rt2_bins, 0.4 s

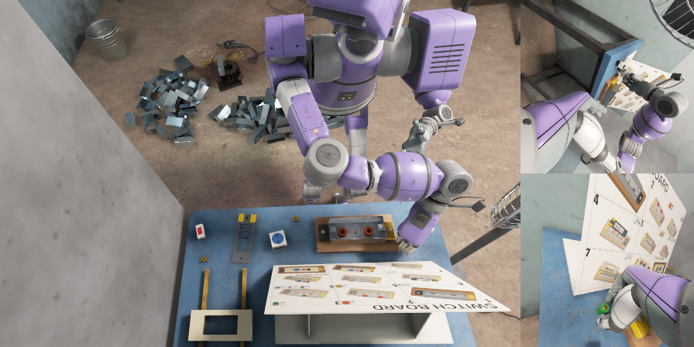R 495 124 874, 4 5 -100, 71 -70 -1, 14, tips 15 26 124, 15 68 125, 7 44 74, -10 40 66. L 214 158 952, 34 -63 70, -69 34 64, 96, tips 15 12 123, 21 -106 124, 4 -106 125, -13 -107 122. Base. Camera 758 -184 1732, -51 -10 -86, -1 99 -12

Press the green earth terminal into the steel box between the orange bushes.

0 128 128 126 128 128 128 234 128 132 128 128 125 128 128 128 128 128 128 128 128 128 128 128 128 128 0 128 128 128 128 128 128 128 128 128 128 128 128 128 128 128
